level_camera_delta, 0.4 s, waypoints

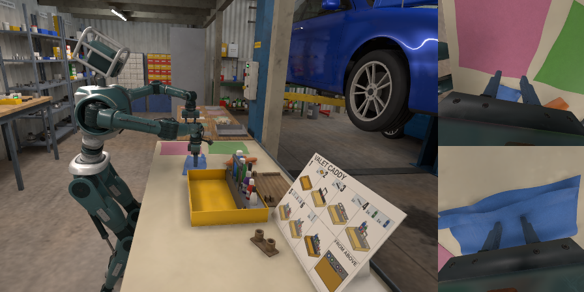R -111 573 1406, 0 100 0, 2 0 -100, 40. L -169 437 1662, -1 100 -1, 99 1 16, 40. Base. Camera 588, 1 31 95, 100 -4 0

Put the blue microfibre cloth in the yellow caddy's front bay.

R500501500500500500497 L500500500
